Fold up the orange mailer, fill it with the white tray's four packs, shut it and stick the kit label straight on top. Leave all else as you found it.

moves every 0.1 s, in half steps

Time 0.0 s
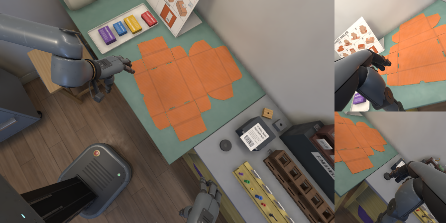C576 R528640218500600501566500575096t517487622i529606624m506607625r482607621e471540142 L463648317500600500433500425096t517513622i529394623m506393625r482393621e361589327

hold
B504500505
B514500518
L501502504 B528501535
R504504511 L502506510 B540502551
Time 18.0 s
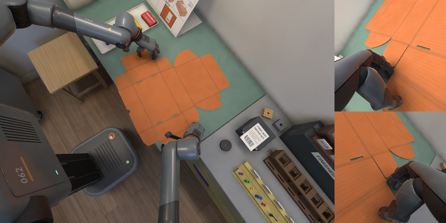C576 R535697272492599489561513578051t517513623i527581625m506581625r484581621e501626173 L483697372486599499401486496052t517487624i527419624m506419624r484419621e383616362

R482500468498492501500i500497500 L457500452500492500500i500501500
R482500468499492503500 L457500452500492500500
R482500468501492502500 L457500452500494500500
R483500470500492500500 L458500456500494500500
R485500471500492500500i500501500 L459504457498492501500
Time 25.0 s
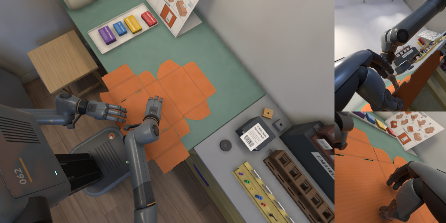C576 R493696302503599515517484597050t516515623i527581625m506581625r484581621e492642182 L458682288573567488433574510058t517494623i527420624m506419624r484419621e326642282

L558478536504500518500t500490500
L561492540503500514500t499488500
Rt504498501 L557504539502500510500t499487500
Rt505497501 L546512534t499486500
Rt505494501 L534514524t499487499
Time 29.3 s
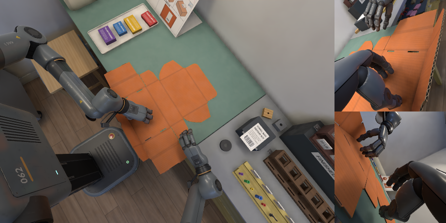C576 R534690268501564577441438553047t517515623i526578625m506578625r485579621e504619170 L478695289499600500401499516051t517487624i527420624m506419624r484419621e382639348

L498504501500504500500
L495512504500510500500
L494516506500512500500
L496516506
L498516501
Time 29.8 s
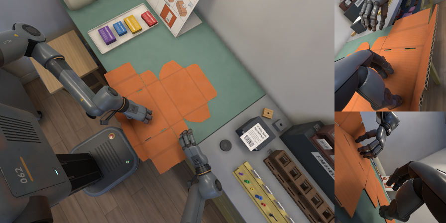C576 R534690268501564577441439553047t517515623i526578625m506578625r485579621e504619170 L477697289500600500403500523051t517487624i527420624m506420624r484419621e381638349

L498518501i500499501
L496518501502500499500
L496520499504500494500m500499501
L494520500509500488500
L491520499514498484500i500497500
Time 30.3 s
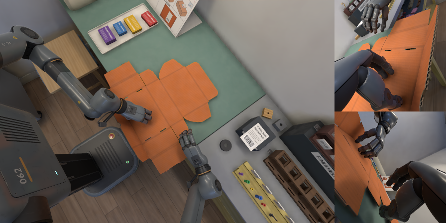C576 R534690267501564577441438553047t517515623i526578625m506578625r485579621e504619170 L477697289508600504403507523051t517488624i526421625m506419625r484419621e379639348

L491520499515498482500
L491520499513500483500t500498500i500496500
L494520500512500485500
L496518499509500488500m500501500
L496518501504500492500
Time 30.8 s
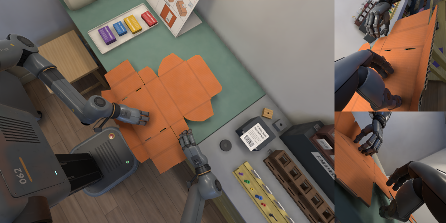C576 R534690267501564577441439553047t517515623i526578625m506578625r485579621e504619170 L476697289523596514405519524052t516487623i527418625m506419624r484419621e372644342

L499518503501500497500
hold
Li500499500m500502500
Lt501499500i500501500
R493502505500504500500
R480500509500510500500 Lm500502501
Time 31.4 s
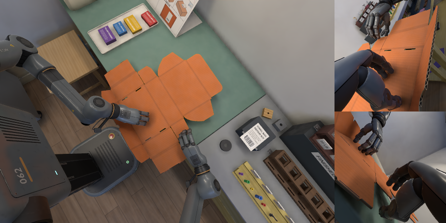C576 R532690268503564577443439554047t517515623i526578625m506578625r485579621e503619169 L476697288523596515405520524052t516488623i527419625m506419624r484419621e371644342

R473500518500510500500t500506500i500495500m500495500r500495500 Lt502498501
R474500529500506500500
R479502531i500495500m500494500r500495500
R488502526t500504500i500495500m500494500r500495500
R495502515t500503500i500495500m500494500r500495500
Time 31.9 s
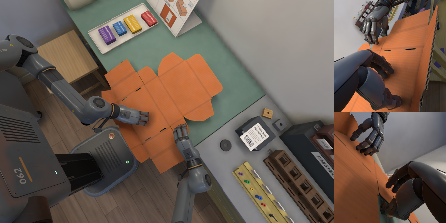C576 R527690274506564576445439556033t517521623i526571625m506570625r485572621e502620167 L476697288523596515405519524052t516487624i527419625m506419625r484419621e371644342

R498500507t500503500i500495500m500494500r500495500 L499518504t502498500
Rt500498500i500495500m500494500r500494500
Ri500495500m500494500r500494500 Lt503498500
R501498502494498502500i500495500m500494500r500494500
R503494501484498502500i500495500m500494500r501494500 L499518504497500503500t503498500
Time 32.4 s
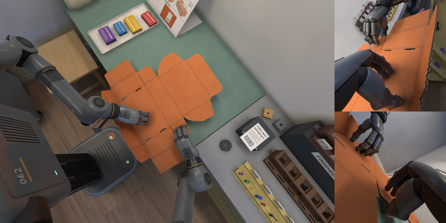C576 R526690275505565575445439557027t517520623i525564625m506562625r486564621e502619168 L476697288523596515405519524052t516487624i527419625m506419625r484419621e371644342

R503490503474498503500i500495500m500494500r501494500 L502518506496500506500
R501488508467496508500i499495500m500494500r501494500 L502518506493498511500
R499488515459496511500i499495500m500494500r501494500 L502516506490498514500m500501500
R498490524452496515500i499494500m500495500r501494500 L503516508489500517500
R498494530451496518500i499494500r500495500 L503516508488498519500t503497500
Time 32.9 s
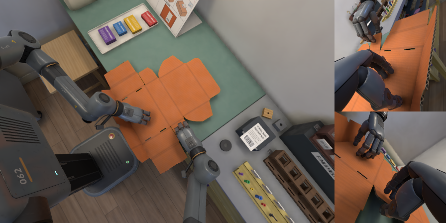C576 R525687277495589545447459575020t517518624i524556625m506552625r487554621e510606173 L476697289513599508403510524052t517488624i527419625m506420624r484419621e375642345

R498500535451496518500t500504500i500497500m500499499r500496499 L503516508488498519500i500501500
R498504535450496516500t500509500i500498499m500499499r500495499 L502518506489498517500
R495506534450496514500t501515498i500497497m500497498 L502522506491498516500
R489504529453498506500t501519496i500494497m500496498 L499524504493498511500
R484496521463500497500r500499500 L498524505498498505500t502496500
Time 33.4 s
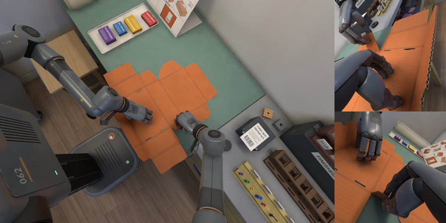C576 R523688284485599503448490585002t517531622i524549622m506549623r487549621e518595196 L477697289501600499403501523052t517488623i527420625m506421624r484419621e381638348

R476490509471502489500t501511497i500494499m500495499r500499500 Lm500499501
R468488499478506487500m500494499r500498499 Lt502495500
R460492489485508488500t502511498i500495499e499448509
R456496484494512489500t502512497i500495499m500494498 Lt502494500m500498501
R453502481500514489500t502513496i500494498m500495498 Lm500497501
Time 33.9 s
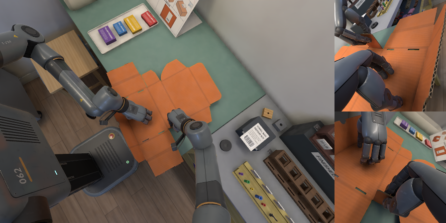C576 R515685282498599490455508589000t516532622i523547623m506547624r487547620e518581201 L477697289501600499403501524052t518489624i526421624m506422624r484419621e381638348

R451512477507512489500t503514496i499493498 Lt501493500i500499500
R451522475513510489500 Lt501492499i500498500m500496501
R454534474517506489500 Lt500490499m500496501
R464542477513502495500 Lt500489500i500497501
R474550482504500505500 Li500496501m500495502
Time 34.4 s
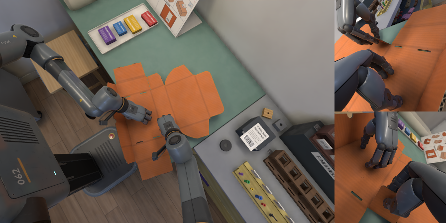C576 R507687279509600502463502593000t515532622i524549625m506545623r487547620e517580191 L476697289500600499403500524051t518488623i526422624m506420624r484419621e381638348

R482558485499498509500 Lt500491500i500496501
R486566484t503513498 Li500496500m500496501
R507504502500500500500 L507504502501500502500t499492500i500496500
R508502499 Lt499493500
R501512504503498503500 Lt499500500
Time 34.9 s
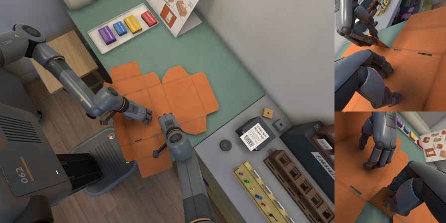C576 R509687280509600501464503593000t515533623i524548624m506547625r487548620e517579193 L477697289500600499403500524047t517481624i527418625m506419625r484419621e381638349

Rt503512496i500495498m500494496 Lt499504500i500501500
R492510495 Lt500505500
Lt500505500
Li500501500
Rt502512496m500493496r500498499 Lt500502500m500497501r500499500
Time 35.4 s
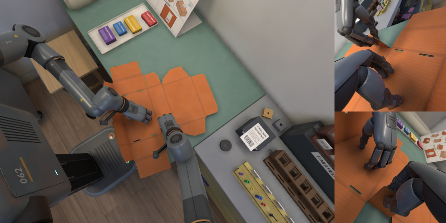C576 R508687280508600501463502593000t516534622i524548624m506548625r487548620e517580192 L477697289500600500403500524052t517487624i527419625m506419625r484419621e381638349

R497506499t503520493i499490496m500491495r500497499 L501496502t500507500i501494500m500490500r499494500
Rt503521492i499489495 L501486502t500512500i501488500m500483500r499488500
R501504502500498500500t503522492i499488495m500490494 L503482503500502500500t500513500i501487500m500485499r499488500
R503504503500496500500r500497498 L505488507499506498500i501492500m500494500
R509504507502492499500r500496498 L507496512497510499500m500501500
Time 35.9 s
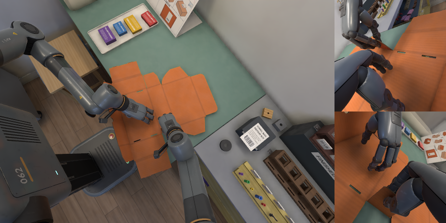C576 R508687280508600501462502592000t516534622i524548624m506547625r487547620e517580193 L477694290501600499404501527080t517500624i528405625m506403625r483406621e381636350

R511504513503490501500i499489495 L508500516498512501500
R512504517500488500500 L507502521500512500500
R514504516500488500500 L507502521500514500500
R515504518502486499500 L507500521499516498500
R515504518502486499500 L506500523499516498500
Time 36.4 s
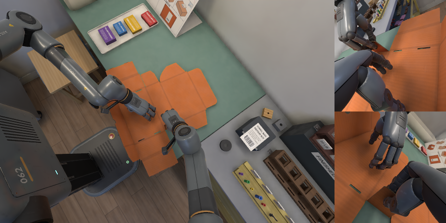C576 R512687285507600502451502587000t516534622i524548624m506547625r487547620e518584195 L479694296501600499408502540080t517501624i528405625m506405625r483406621e383630355

R515504518502486499500 L504502522500516500500
R515504518502486499500 L504502522500516500500
R512504517502488499500t502522492i499490496 L502500518499514498500
R510502516500488500500 L502500518499512498500
R509504514500490500500 L503504514500512500500
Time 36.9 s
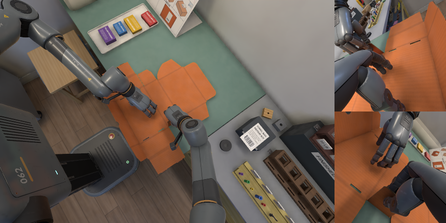C576 R515687289507600503441502581000t516534622i524548624m506547625r487547620e518587200 L480694301502600498415503552080t517501624i528405625m506405625r483406621e385622359

R509504512501492497500 L502510512500510500500
L501508508
R501504502502498499500
R500504500 L500502500
hold
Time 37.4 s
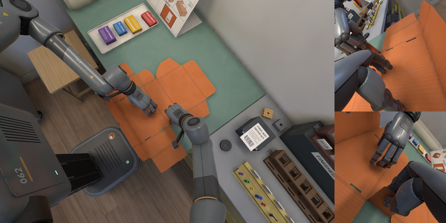C576 R516687291507600503439502579000t516534622i524548624m506547625r487547620e518588202 L480696302502600498416503555080t517501624i528405625m506405625r483406621e386621360

Ri499491496m500489493
hold
R500500500500500500500
L500500500
hold
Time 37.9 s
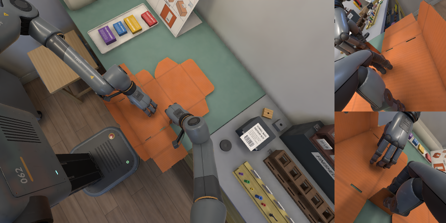C576 R516687291507600503439502579000t515533622i523547624m506547625r487547620e518587202 L480696302502600498416503555080t517501624i528405625m506405625r483406621e386621360

Rt502523491i499493497
R500500500500500500500
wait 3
Rt502520493i500495498m500491494 L498504501
Rt501509498i500498500m500496498r500499499 L496510501500502500500
R503504501499500503500t500499500i500501500m500501500r500501500 L494514502
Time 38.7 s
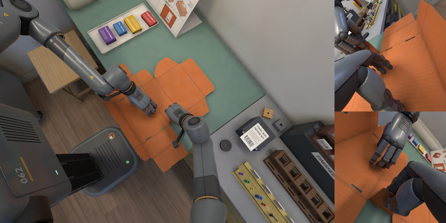C576 R516687291507600503439502579000t515533623i524547624m506547625r487547620e518587202 L480697302502600498417503555080t517501624i528405625m506405625r483406621e385621359

R506506500494502506500t500499500i500501500m500501500r500501500 L494516502
R513506500488504513500t500498500i500501501m500502500r500502500 L496518501
R517504500483506517500t500498500i500502501m500502500r500503500 L496522501
R522504501481508518500t500496500i500504501m500505500r500505500 L495524504
R520502503481508518500t501494500i501509500m500512500r499508500
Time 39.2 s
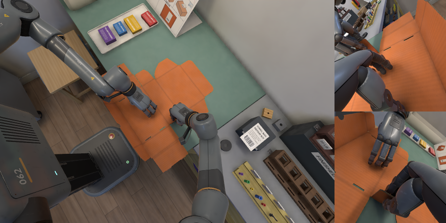C576 R519688290494599491442504582005t515529623i524550625m506551625r487551620e518589208 L480698302502600499417502556082t516503623i528405625m506406624r483406621e386621359

R517500505486506514500t501496501i501509500r499509500 L494524506t501497501
R511500502491504510500i501511501r499508501
R507500502i501506500 Lt502497501
Rt501501500 Lt502496501
Rr500501500
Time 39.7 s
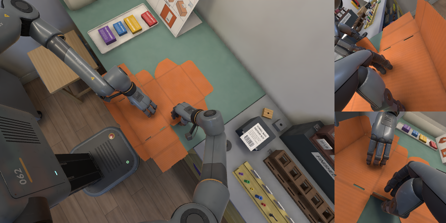C576 R521688289486598484445506583020t516525624i525561625m506561625r486561621e518590213 L480698302502600499417502556081t516503623i528405625m506406624r483406621e386621359

Rt500508500i499493500m500494500r500495500
Rt500507500i499494500
Rt500507500i499493500m500494500r500495500 Lt502495501
Rt500506499i499494499m500494499r500495500 Lm500499501
Rt500503499i500497499m500499499r501493500
